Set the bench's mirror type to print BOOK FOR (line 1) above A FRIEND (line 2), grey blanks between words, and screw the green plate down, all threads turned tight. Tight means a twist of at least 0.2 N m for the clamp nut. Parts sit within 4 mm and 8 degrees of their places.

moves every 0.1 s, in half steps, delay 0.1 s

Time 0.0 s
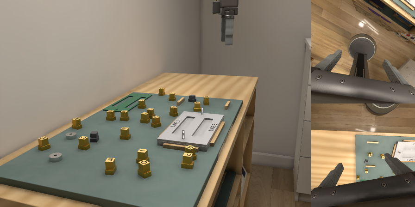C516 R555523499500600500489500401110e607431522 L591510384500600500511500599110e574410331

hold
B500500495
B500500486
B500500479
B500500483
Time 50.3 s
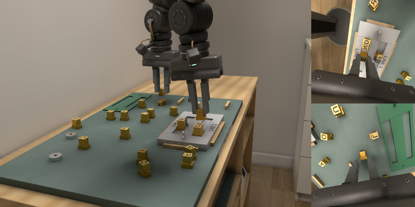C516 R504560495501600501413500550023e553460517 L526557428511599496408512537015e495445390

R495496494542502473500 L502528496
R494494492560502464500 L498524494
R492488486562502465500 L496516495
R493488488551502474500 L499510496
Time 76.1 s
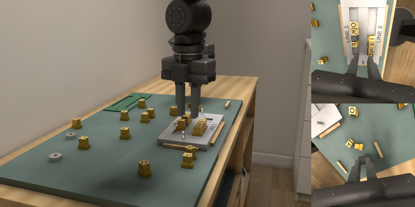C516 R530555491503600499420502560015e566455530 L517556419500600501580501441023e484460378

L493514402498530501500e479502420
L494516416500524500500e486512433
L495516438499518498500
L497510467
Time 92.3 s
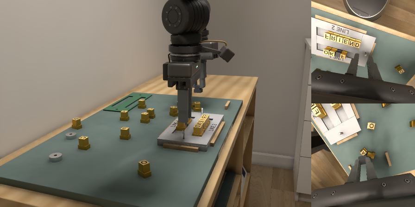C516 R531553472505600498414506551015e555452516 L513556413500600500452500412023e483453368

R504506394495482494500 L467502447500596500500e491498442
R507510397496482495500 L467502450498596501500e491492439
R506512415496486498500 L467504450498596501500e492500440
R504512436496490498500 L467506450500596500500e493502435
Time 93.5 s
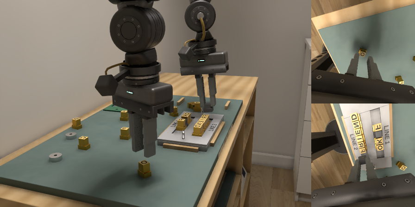C516 R532556443511599495408512537015e543457497 L493560382500600501437500577023e480458331

L501500502500502500500
hold
hold
R499512498 L500508500
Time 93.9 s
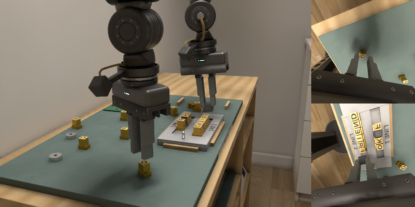C516 R532556443511599495408512537015e543457497 L492560382500600500441500580023e481458331

R497524500500502497500 L500516500e496520498
R497528500 L500518500e496528498
R499524498500500500500 L500516500e496526498
R500516497 L500514500e497518500
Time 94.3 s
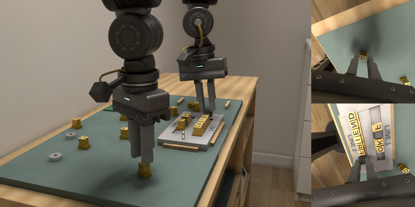C516 R532561443512599495408513537015e542461496 L492563382500600500441500580023e480462331

R500510497 L502512499e498512501
R497506500 L502510499498498501500e498510504
R496504501501500502500 L500508500e498508504
R498504501502500506500 L500508500500500500500e500506503
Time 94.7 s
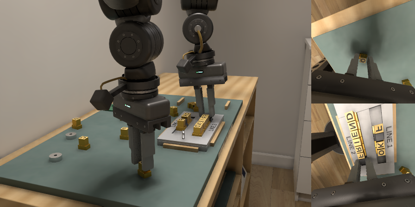C516 R531563443512599495408512537015e541463496 L493566381500600500440500580023e479465331

R502504499504500512500 L500506500
R502504499507500515500 L500504500
R502504496505500514500 L500504500
R502504499503500508500
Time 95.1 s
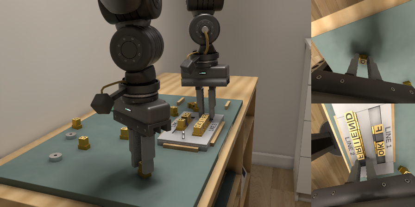C516 R531564443504600498407504537015e541462494 L493567382500600500440500580023e479466331

R502504499501500502510 L500500500500500500477
R500504500500500500508
hold
hold
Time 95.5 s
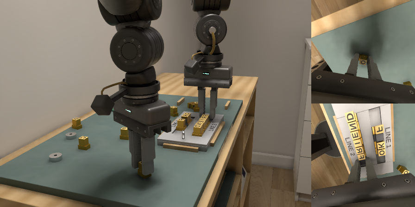C516 R532564442500600500407500537025e540462493 L493567381500600500440500580016e479466331

R500494500 L500494500
R502472499 L500468500
R501454504 L502440506500498500500
R501460524500494500500 L513442527498484497500
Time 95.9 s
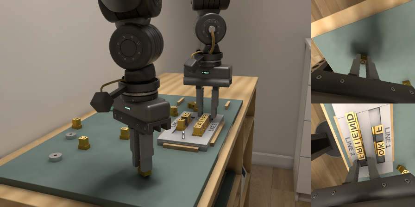C516 R531562442500600500407500537023e541461493 L492565381500600500440500580015e480464331

R499476548500486500500e522472539 L527460555497468492500
R497490575500478500500e529480558 L536476586493450490500
R494498595500474500500e537488572 L542484604492440489500
R495508602499472498500e542498578 L542496594492446489500
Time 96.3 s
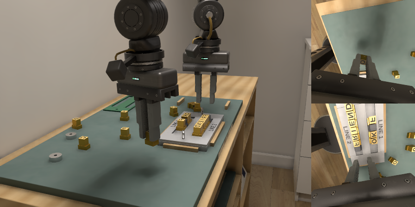C516 R531556452500600500404500528023e546454502 L497555392504600498423505564015e480457342

R497512598500472500500 L532504569494458492500
R495516579500476500500 L517506535498476497500
R498518557502482499500
R499512531 L499500498
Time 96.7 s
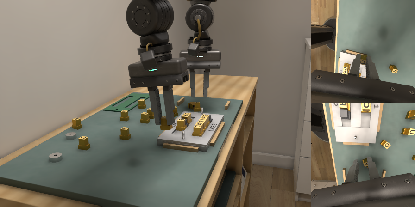C516 R530559474500600499400500507023e556456519 L504555408511599495408512536015e480459358

hold
R500500500500500500500
hold
hold
R500516500
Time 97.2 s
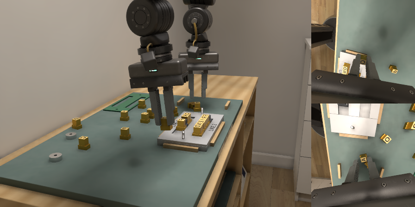C516 R530560476501600500400501504023e556456520 L504555408511599495408512537015e480459358

R500532500501500502500
R500532500
R500524500
R500514500
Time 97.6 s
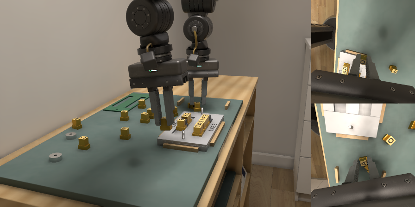C516 R530566476500600500400500505023e555460519 L504555408511599495408512537015e480459358

R500506500500500500477
R502502499
hold
hold
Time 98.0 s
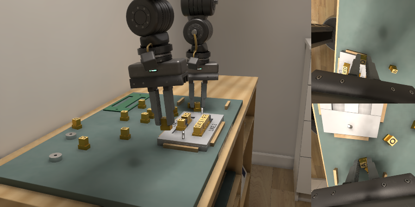C516 R530567476500600500400500505016e554462519 L504555408511599495408512537015e480459358

R500500500
hold
R500496500
R500468500
R500440497500504500500
R501442494500520500500
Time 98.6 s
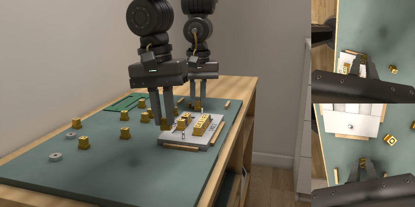C516 R530563476500600500400500505015e556457520 L504555408511599495408512537015e480459358

R503460488499542498500e505470494
R503482480500566497500
R502494476500582497500
R502500473499588496500 L500500500
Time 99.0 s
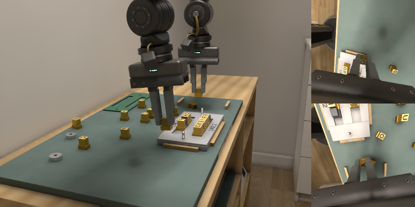C516 R530556473501600500409501542015e555454518 L504555408511599495408512537015e480459358

R504500472500590497500
R505498474502590496500e487504483
R505494474502590496500e489504486
R502494473502590496500e489508486
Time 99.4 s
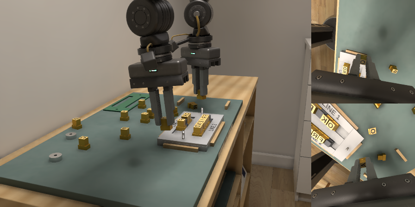C516 R531555467504600499456503590015e553456515 L504555408511599495408512537015e480459358

R503496475504590495500
R503496475504592495500
R505496474505592496500
R504496472505590496500
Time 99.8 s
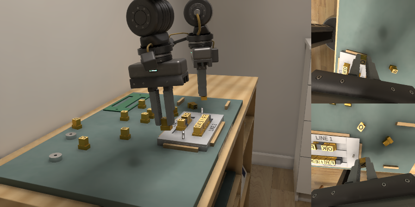C516 R532554462506600498515501599015e551458513 L504555408511599495408512537015e480459358

R502498473505590494500
R503500475505590494500e489508486
R505500474506590495500e489508486
R505500474506590495500e489514486
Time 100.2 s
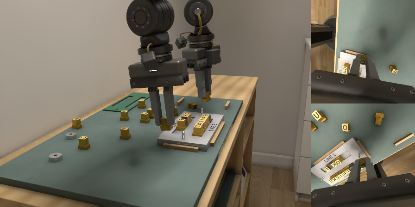C516 R532554456508600497574496567015e548461510 L504555408511599495408512537015e480459358

R504502472507590492500e487502477
R502502473507590492500e489490476
R502502473508588494500e490498480
R503504478506572495500e492510486
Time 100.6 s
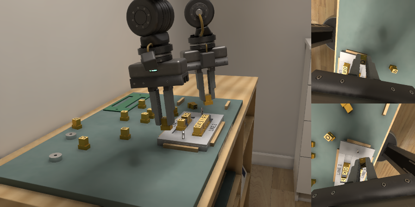C516 R533555450511599496599489496015e545461504 L504555408511599495408512537015e480459358

R503506485505554496500e494512492
R502506493503530498500
R502508499
R500506500500502500500
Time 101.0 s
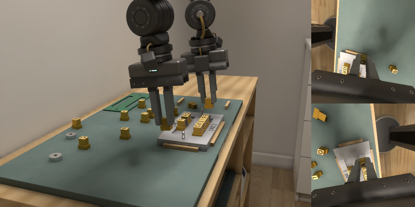C516 R533556447511599495592488464015e544463503 L504555408511599495408512537015e480459358

hold
R500498500
hold
R500500500
R500512500
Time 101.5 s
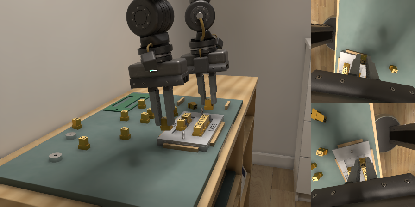C516 R533556447511599495592488463015e544464503 L504555408511599495408512537015e480459358

R500522497
R500526497
R500522497
R499514496
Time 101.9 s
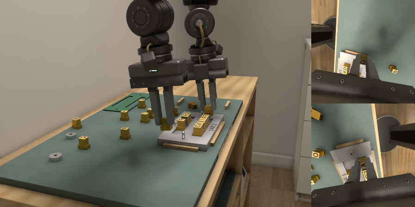C516 R533561447512599495592487463015e543467503 L504555408511599495408512537015e480459358

R499508496
R500506497
R499504498
R497502500
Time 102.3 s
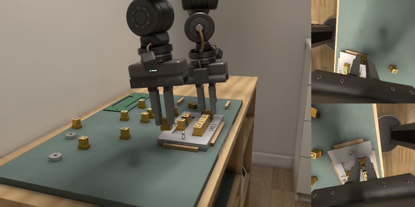C516 R533563446511599495592488463015e543469502 L504555408511599495408512537015e480459358

R497502502501500502500
R498504501503500508500
R502504499504500512500
R502504499505500514500
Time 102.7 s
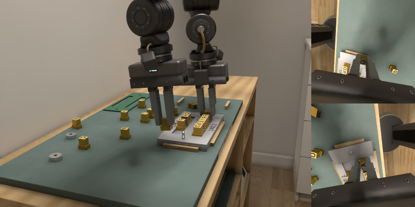C516 R533564446508600497593492463015e542469501 L504555408511599495408512537015e480459358

R503502500505500514500
hold
R503500500502500503510
R502500499501500502508
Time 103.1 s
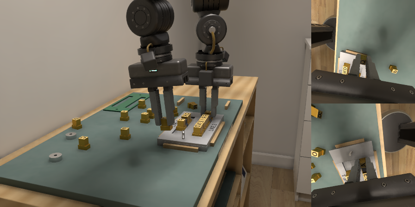C516 R533564446500600500593500463015e542469500 L504555408511599495408512537015e480459358

hold
R500500500
R501496502
R501474502
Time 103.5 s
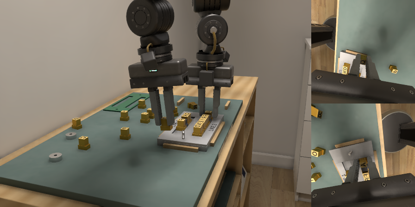C516 R533564446500600500593500463023e542469499 L504555408511599495408512537015e480459358

R501454502500496500500
R499462506500478500500
R498482514500454500500e509476508
R497494522500430500500e511480517
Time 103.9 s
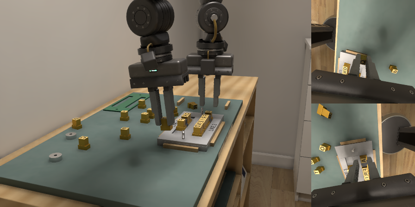C516 R533557447500600500597500474023e543463501 L504555407511599495408512537015e480459358

R496496531500414500500e513484520
R496494531500408500500e514484522
R496496531500404500500e514488522
R497496530500404500500e514490522
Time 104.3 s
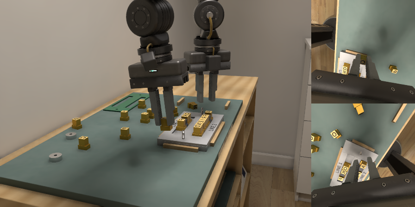C516 R532556453500600500593500537023e546459505 L504555408511599495408512537015e480459358

R496496531500404500500e515486519
R496498531500404500500e515486519
R496500531500404500500e513488517
R496500531500404500500
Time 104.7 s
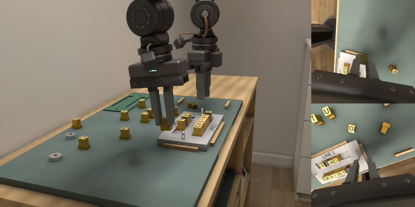C516 R531556460500600500544500590023e549457509 L504555408511599495408512537015e480459358

R496500531500404500500
R496502531500404500500
R496502531500404500500
R496502531500406500500e512488509
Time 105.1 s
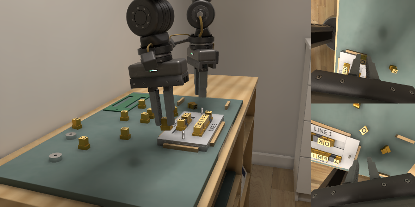C516 R530556467500600500473500596023e552455514 L504555408511599495408512537015e480459358

R496504531500404500500e512486509 L502498503
R497504530500402500500 L509492518
R497504530500406500500 L516488538
R497506532500406500500 L525492559
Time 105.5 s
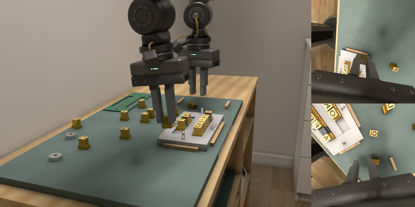C516 R530557473500600500416500554023e555453516 L505554410511599495408512537015e480459360

R494508532500404500500e510490510 L529500571
R496508531500404500500 L526508563
R497508530500406500500 L521512547
R497508522500422500500 L511512524
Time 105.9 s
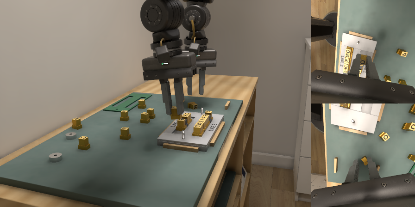C516 R529559481500600500403500477023e558451519 L512555425511599495408512537015e484460376

R498506517500442500500 L502508506
R499504508500468500500 L499504498
R500502503
hold
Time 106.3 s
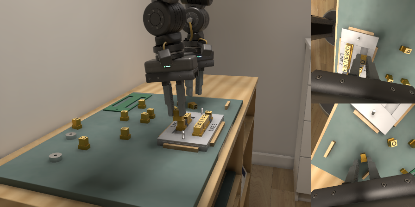C516 R528560483500600500413500451023e558451520 L512556426511599495408512537015e484461377

hold
R500498500508500504505 L503512500502500499500
R502498499521500511500e479504476 L504524502e500512503
R500496497544502522500 L503526500
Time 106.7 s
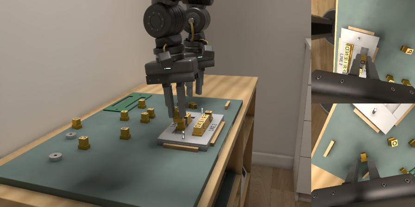C516 R528560484498600505413500451023e558451519 L512558426512599496408512537015e484462377

R500494497561504531500 L503522500
R499488496561502534500e421492327 L502516499
R500490493549500528500e439504335 L499510498
R500508497528500517500e463522392 L498506501
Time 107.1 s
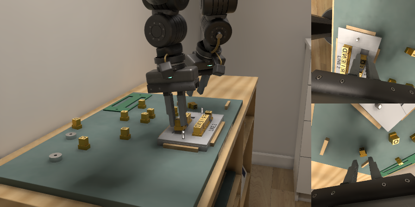C516 R528558482476585546412501453028e541451486 L512563426512599496408512537015e484466378

R500530503510500507500 L498504507501500502500
R502540506 L500504507502500506500
R500536503 L502504503504500512500
R499528498 L502502499507500515500
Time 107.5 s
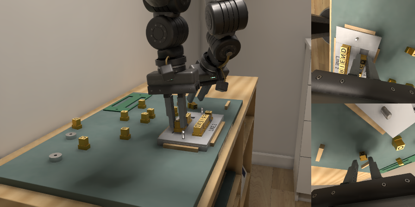C516 R528565483474583550412500453028e538457481 L512564427509600497408509537015e484466379

R500522497e496530511 L502502499505500514500
R502514499 L503502500503500508500
R501508502500500500472 L502500503500500503510
R500504500 L501500502500500500508
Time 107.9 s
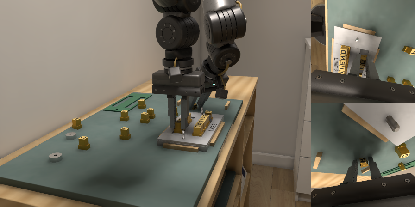C516 R528569483474582550412500453028e537463482 L513564427500600500407500537015e485465381

hold
hold
hold
hold
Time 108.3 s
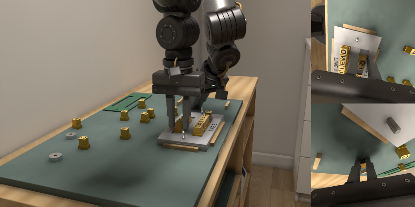C516 R528569483474582550412500453015e537463481 L513564427501600501407500537023e485465381

R501496502 L503496500
R501478502 L502474499
R500458500 L500454500
R502448499 L500464500
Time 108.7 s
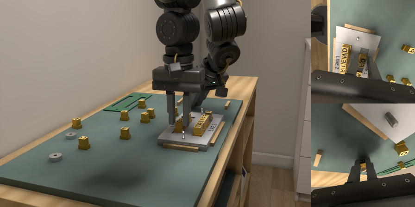C516 R528566483474582550412500453015e537462482 L513561427501600501407500537023e485464380

R502450499
R500470500
hold
hold
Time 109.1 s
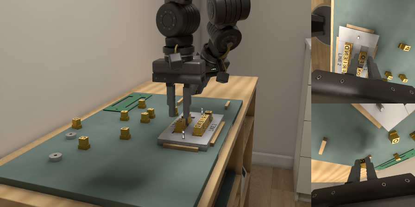C516 R529558483474582550412500453015e540453483 L513558427501600501407500537023e485460379

hold
R500502500470510507500 L484496505501478502500
R498502501440520513500 L464492512501454502500
R498502507428526515500 L446492521501430502500
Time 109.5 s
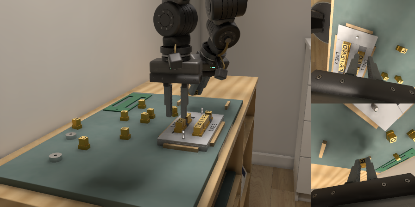C516 R528558482473588539409491459015e541452489 L510557427500600501403500526023e485461379

R498502507427526510500e615520687 L435494527503414500500
R498498501428528505500 L427494523503406500500
R496492495428528502500 L426494519503406500500
R498492497429528499500 L427496520506406501500e498512501
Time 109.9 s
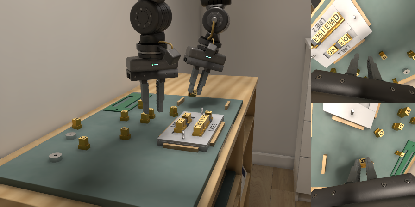C516 R528558483472596495405471489015e565455529 L496556433499600502407500462023e483463376

R498492501426526496500 L427498523506406501500e498512501
R498490504426526491500 L425500524504406499500e502506509
R498488504427524487500 L427502523504406499500e505504516
R497488502428522485500 L426504521507406500500e506510521
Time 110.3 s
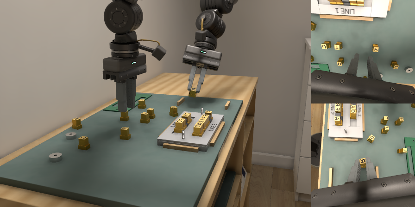C516 R527556483471583452405479523015e590469549 L480556438497600504455502411023e483465377

R498492504432518484500 L426506521507406500500e505522519
R500518503459512489500 L426506521506408498500
R500546503 L427506523506408498500
R500548500497500500500 L427508523508406497500
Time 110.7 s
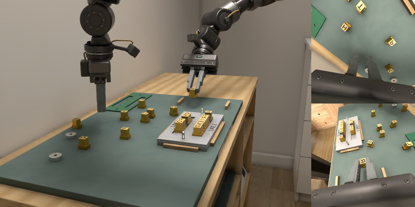C516 R527558484471562427407500537015e601482554 L463557443496600506525507403023e485469382

R500536500 L431510522508410497500
R500522497 L442510519506424498500
R502512499 L458510514504444499500
L477506510503470500500
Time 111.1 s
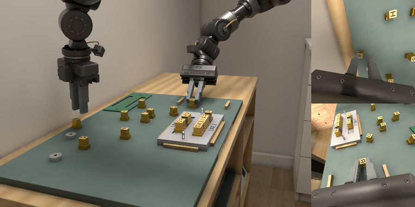C516 R527565484471562427407500537015e599487553 L450559447495600507576509436023e490477394

R500500500500500500513 L492502503501490502500
hold
R502500499
hold
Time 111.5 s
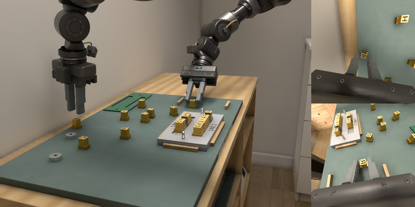C516 R527566484471562427407500537028e599487553 L448560448494600508582510443023e493479398

R502498506
R509478526
R517458542
R513450530
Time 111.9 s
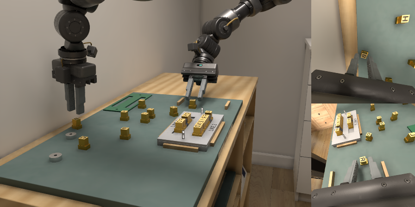C516 R528563488471562427407500537028e601486553 L448560448494599508582510443023e493479398

R504454509504500499500
R497476492523500490500
R494498482544500482495e436440479
R493506480554500479500e408428465 Le498496497
